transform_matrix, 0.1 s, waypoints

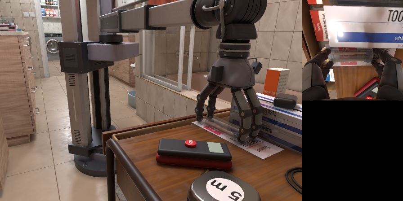R 698 -721 652, 0 1 -100, 74 -67 0, 104, tips 18 -62 148, 18 58 148, -18 58 148, -18 -61 147. Camera 665 -1194 844, -27 91 -30, 96 29 1
matrix: 0.675 0.738 0.000 0.698 0.738 -0.675 0.005 -0.721 0.004 -0.003 -1.000 0.652; gripper: 0.104; thumb: 0.018 -0.062 0.148; index: 0.018 0.058 0.148; middle: -0.018 0.058 0.148; ring: -0.018 -0.061 0.147

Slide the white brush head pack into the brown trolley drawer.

matrix: 0.670 0.743 0.001 0.697 0.743 -0.670 -0.005 -0.720 -0.003 0.004 -1.000 0.651; gripper: 0.089; thumb: 0.018 -0.056 0.150; index: 0.018 0.045 0.149; middle: -0.018 0.045 0.149; ring: -0.018 -0.044 0.149
